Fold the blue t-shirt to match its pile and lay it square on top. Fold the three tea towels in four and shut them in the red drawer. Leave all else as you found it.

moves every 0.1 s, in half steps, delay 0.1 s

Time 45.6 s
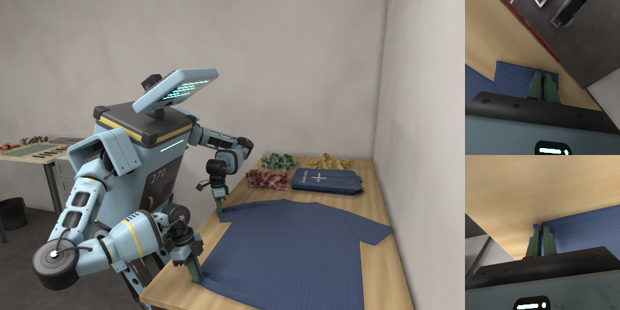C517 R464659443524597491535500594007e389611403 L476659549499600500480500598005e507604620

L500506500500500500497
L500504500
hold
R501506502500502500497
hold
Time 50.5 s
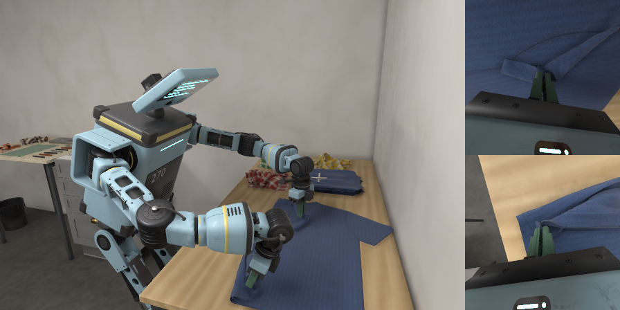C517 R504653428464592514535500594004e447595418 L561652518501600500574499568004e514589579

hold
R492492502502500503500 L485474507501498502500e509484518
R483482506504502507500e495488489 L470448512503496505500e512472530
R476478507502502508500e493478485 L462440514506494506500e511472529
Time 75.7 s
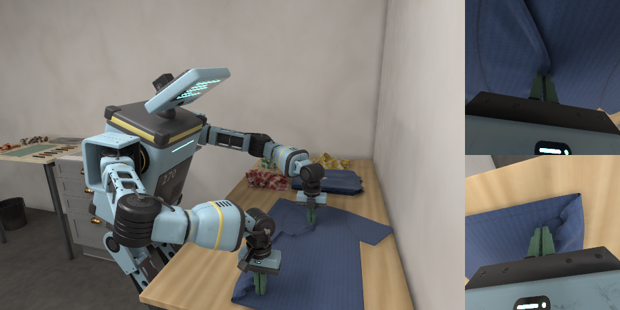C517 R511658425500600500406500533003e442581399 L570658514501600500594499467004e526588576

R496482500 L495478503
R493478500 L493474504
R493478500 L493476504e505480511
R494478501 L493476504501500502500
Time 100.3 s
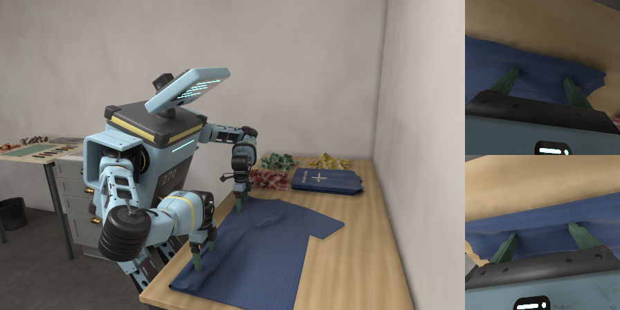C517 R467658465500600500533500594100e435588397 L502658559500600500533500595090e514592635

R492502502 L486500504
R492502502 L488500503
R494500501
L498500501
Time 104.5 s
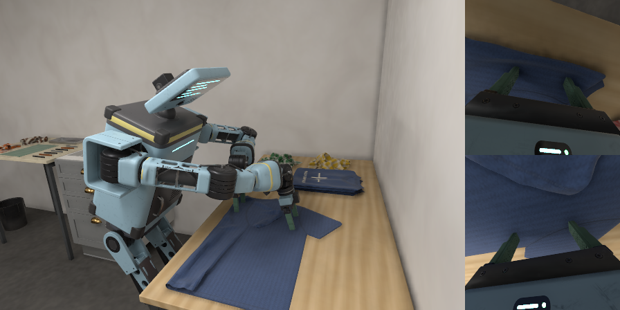C517 R554657517523597493532500595100e486589470 L499658560499600500533500595090e513592636

R500504500
R500504500
R502504499
R502504499
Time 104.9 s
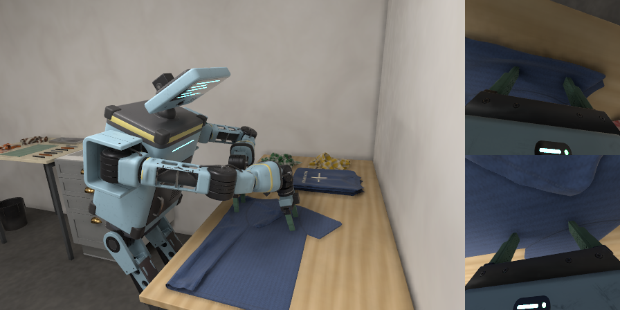C517 R554658517523597493532500595100e485589470 L499658560500600500533500595090e513592636

R500504500
R500504500
R503504501
hold
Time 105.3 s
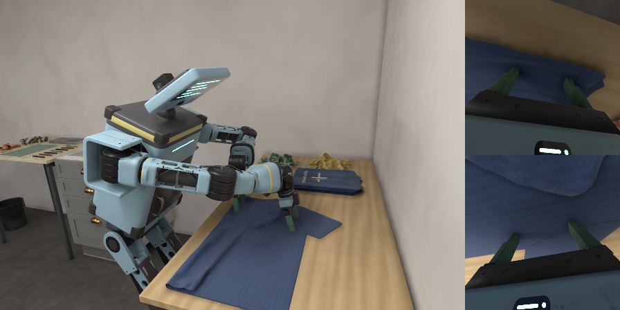C517 R554659517523597493532500595100e485590470 L499658560500600500533500595090e513592636

hold
R500500500
hold
hold
R500502500
hold
R502504499
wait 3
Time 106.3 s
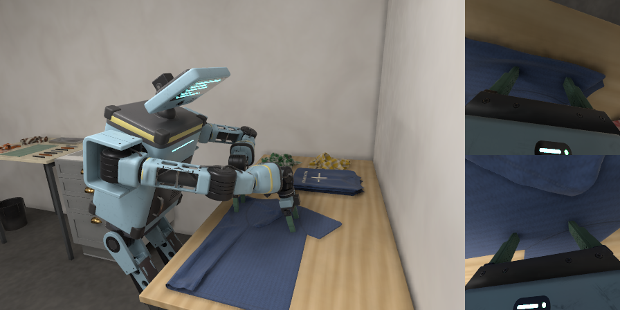C517 R554659517523597493532500595100e485590471 L499658560500600500533500595090e513592636

hold
L494500501
L490500504501500502500
L489502505502500503500
L489502505502500503500
L488500503502500503500
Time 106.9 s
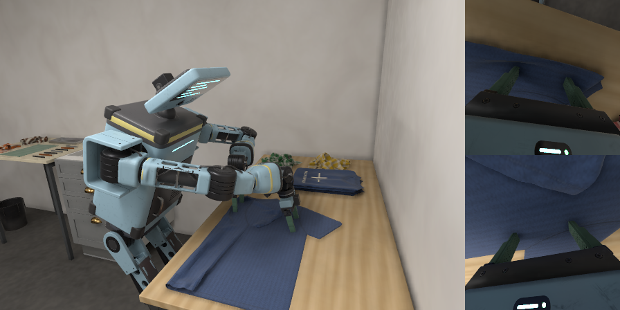C517 R554659517523597493532500595100e485590471 L497658561498600500533500595090e513593636

L487500506500500504500
L489502505500500504500
L489502505502500503500
L488500503502500503500
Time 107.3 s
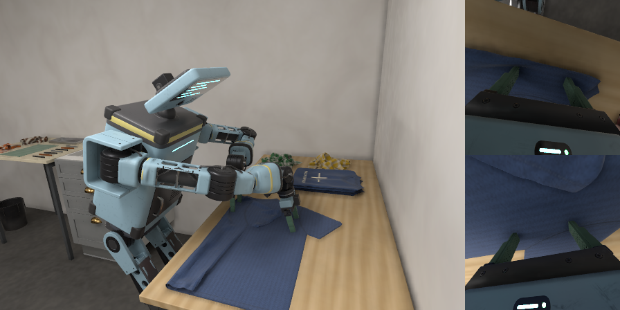C517 R554659517523597492532500595100e485590471 L494658562495600501533500595090e513593636

L486500504503500505500
L489500505
L489502505500500504500
L489502505500500504500
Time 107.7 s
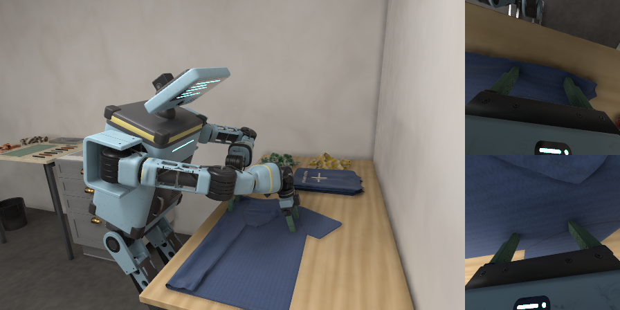C517 R554659517523597493532500595100e485590471 L492658562493600503533500595090e513594636

L489500505502500503500
L489500505502500503500
L488502503500500504500
L492502502
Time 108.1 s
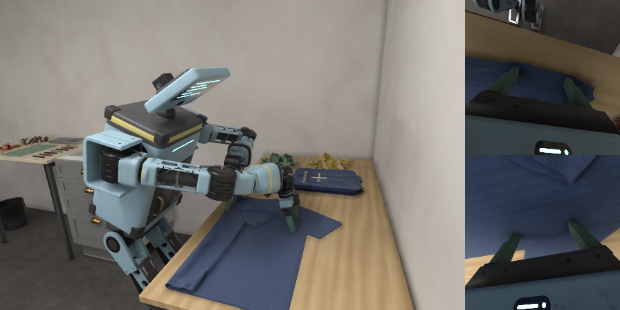C517 R554659517523597493532500595100e485590471 L489658563490599504533500595090e512594636

hold
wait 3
R500500500 L500498500
R498488501500502500500 L505486497502500503500
R496474500 L510472496503500505500e512478493
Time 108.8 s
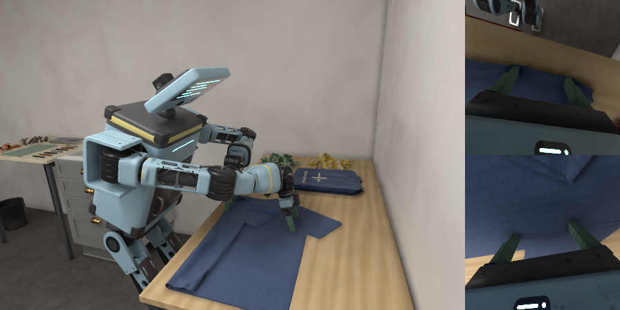C517 R554659517523597492532500595100e485590471 L488658564489599504533500595090e512594637

R496466500 L511464495501500506500
R496468500 L511466495501500506500
R498480501 L508480498503500505500
R498494501
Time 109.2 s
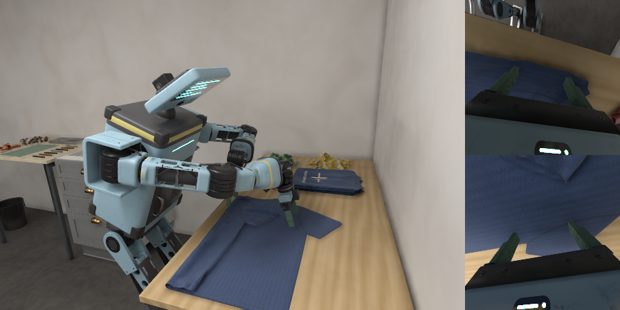C517 R553652517523597492533500594100e486587468 L491651563484599506533500595090e514589635

hold
R500500500
R499498494500500500491 L502498499499502498491
R487488468501490506500 L513490494498510497500
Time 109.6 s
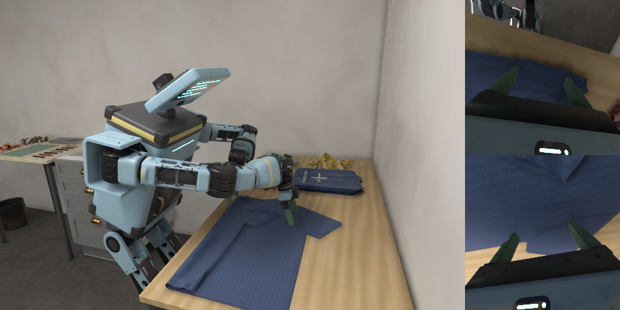C517 R553652517523597492533500594100e486587468 L491650563484598506533499594090e515589635

R475478440503478512491 L527480491497516495491
R469474425504472514491 L534476486497520495500
R469474425504472514491e486482420 L536476485499522494491
R470476427501472513491e484480428 L537478484499522494500
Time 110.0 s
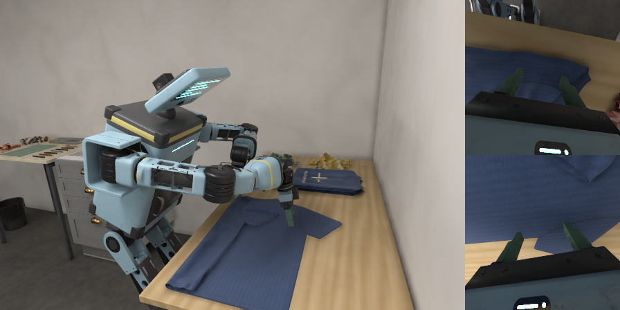C517 R548647504516599498517500599077e483584450 L497646560488599506545500589066e516586633

R471478429499472514491e482484436 L539480483498522497491
R471480429499472514491e478488441 L542482481498524497500
R471482429500472512491e477488444 L544484480497526495491
R471486429499472510491 L547486481497526495500
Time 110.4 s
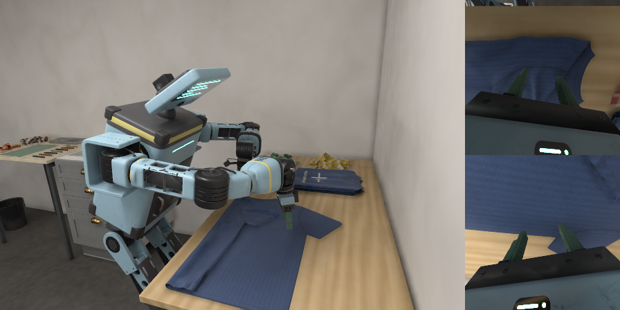C517 R542643490507600500498500600064e480581439 L505642557492600506558500581055e518584631

R471490429498472508491 L547490481498524497491
R472488431499472505491 L549490480496526498500
R472492431499472505491 L550494479496526498493
R473496432498472504491 L552496478498526497500
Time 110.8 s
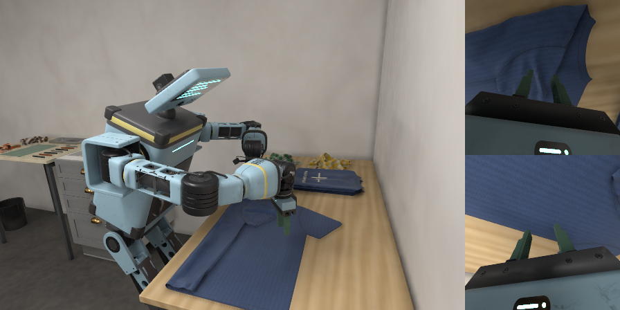C517 R535640475502600501476500597046e474580427 L515640552495600504573500568037e520582627

R473500432498472501491 L553498475498528497500e511490477
R473502432498472501491 L557500474498528497500
R473502432501472502494e461492456 L559500473499528498500
R474502434501472502500 L562502471499530498500
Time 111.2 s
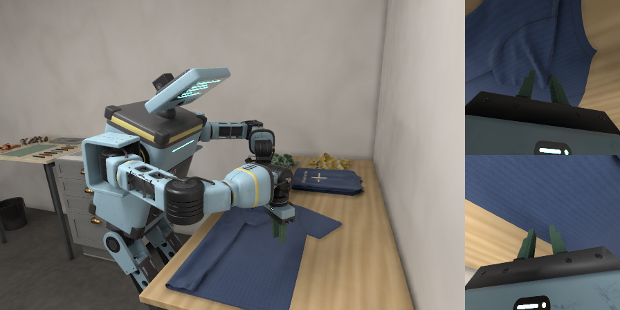C517 R528639458500600500453500588026e463579414 L529639546498600503587500549030e523581621

R475502433500470500500 L564502470497532499500
R474504434498470501500 L567502468497532499500
R474506434498472501500 L569504467498532497500
R475508436500472500500 L571506466498532497500e512494455
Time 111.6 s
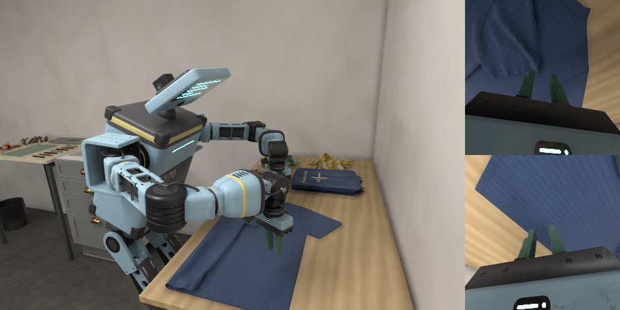C517 R523640443500600500434500575026e454579406 L543640539499600502597501526030e526581612

R475510436500470500500 L575506466499532498500e511494449
R475510436500470500500 L579506464499534498500e509498443
R475510436500470500500 L578510462497536499500e508502436
R475514436498470501500 L579512461499536498500
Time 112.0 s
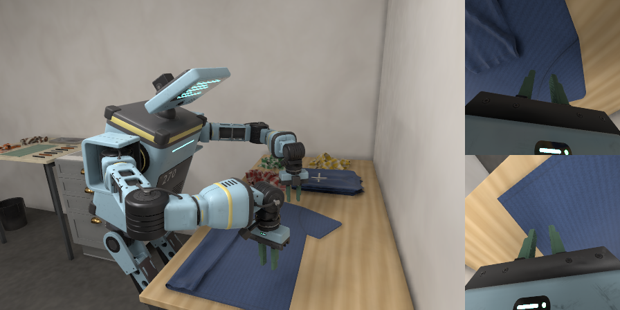C517 R517642428500600500419500558026e444579400 L560641531500600500600500501030e528581599

R476514437498472501500 L581512460499534498500
R479516447500476500500 L571512466499530498500
R484514458500480500500 L558512472499526498500
R485512464499482498500e480496491 L553510475501522497500
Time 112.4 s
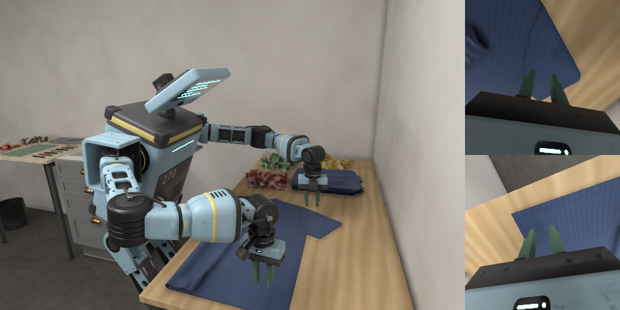C517 R512645417500600500409500542026e439579397 L575644523499600500598501478030e528582585

R490508476499488498500 L536508483501516497500
R496502490500494500500
L504502500
hold
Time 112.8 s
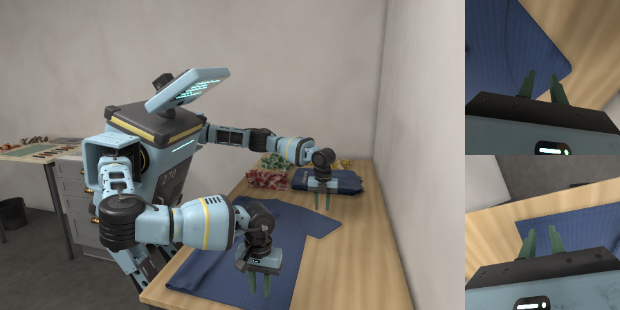C517 R510647412500600500406500533026e436579396 L582645520500600500594500467030e526582572

hold
hold
B506500500
R500500500 B518500500
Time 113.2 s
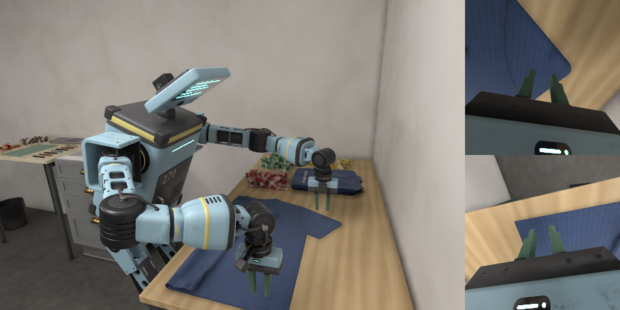C517 R510647412500600500406500533026e437579395 L583645520501600500594499467030e527582572

B530500500
B532500500
B522500500
hold
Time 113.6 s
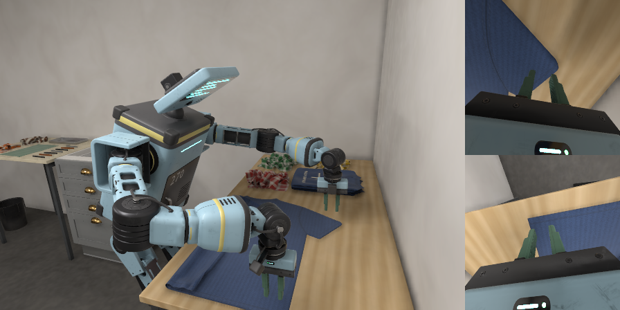C517 R523647407500600500406500533026e448579392 L595646515500600500594500467030e538582568

hold
hold
hold
hold
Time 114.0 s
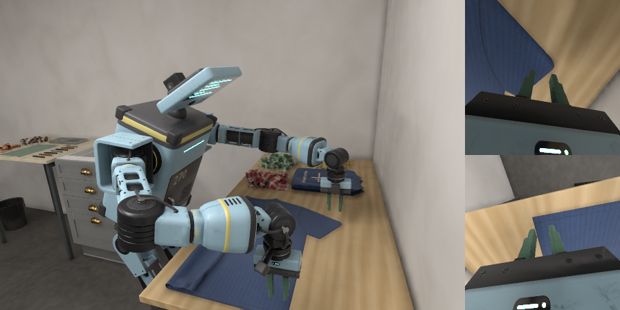C517 R521646408500600500406500533026e447579392 L594645516501600499594499467030e538582568

hold
hold
R500510500 L498512501
R502524499 L503526501
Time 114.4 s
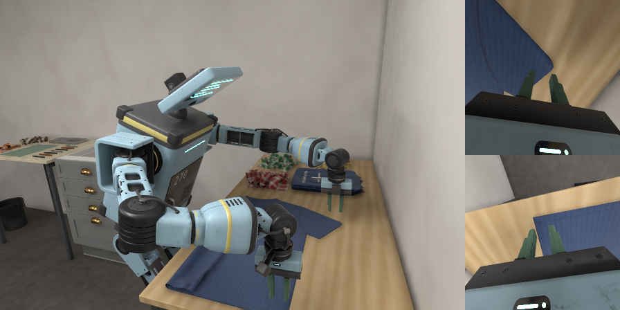C517 R522647408500600500406500533026e448579392 L594645516501600499594499467030e538583568

R503530501 L504532502
R503526501 L503528501
R501526502 L504528502
R503526501 L501530502
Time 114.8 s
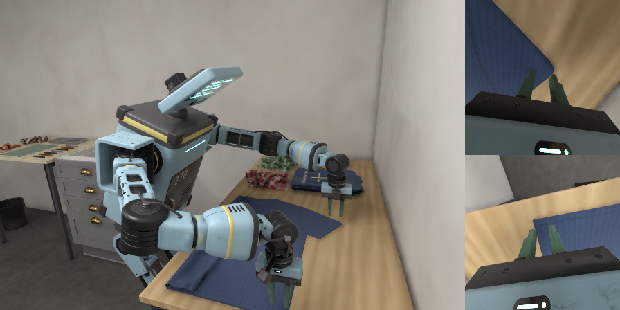C517 R522653408500600500406500533026e449582392 L595652516501600499594499467030e537586566

R502528499 L501530502
R502526499 L503528501
R502514499 L503516501
R500504500
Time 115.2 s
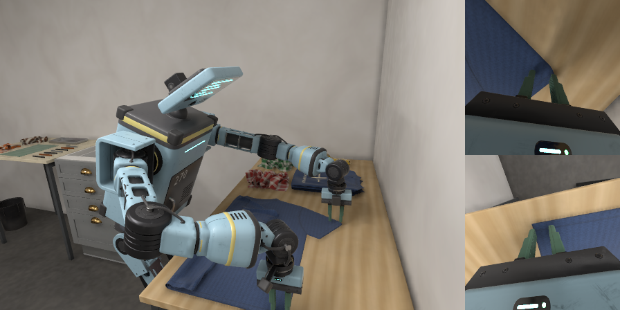C517 R523659408500600500406500533026e449584393 L595658516500600499594499467030e535589563

hold
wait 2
R500502500 L500502500
R500504500 L500504500501500502500
R500506500 L500506500
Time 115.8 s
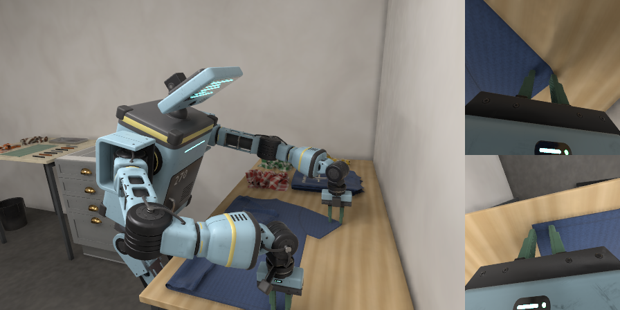C517 R523659408500600500406500533026e449584393 L596659516501600499594499467030e535589563

R500506500 L500506500
R500506500 L500506500
R500506500 L500506500
L500506500
